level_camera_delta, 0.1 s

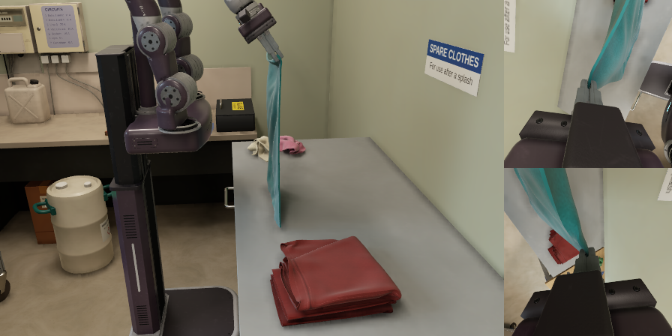R 67 189 1261, 57 81 -13, 82 -56 9, 4. L 53 190 1565, 53 81 -24, -85 52 -12, 5. Base. Camera 1534, -1 38 92, 100 2 0

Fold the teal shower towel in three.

R527515500501500499496 L527515500502500499502
